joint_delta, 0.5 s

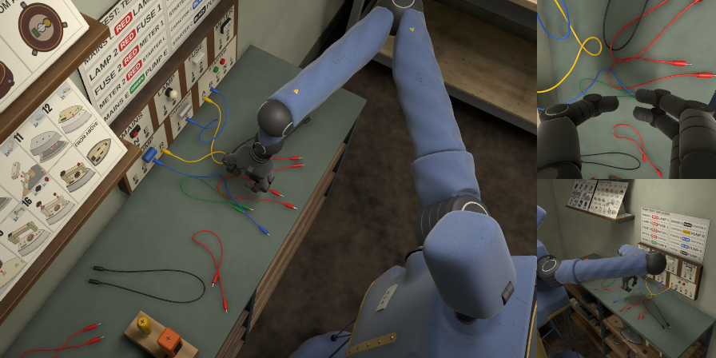R joints 114 61 -119 133 -73 -11 -16, 613 -338 125, 25 -1 -97, -97 6 -25, 22, tips 0 -23 159, 15 21 160, -15 21 160. Torso joints 681. Base. Camera 353 367 1489, 12 -47 -87, -92 -37 7

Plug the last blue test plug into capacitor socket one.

R493463487549513560175501t500499500i500500500m500499500 B500500500
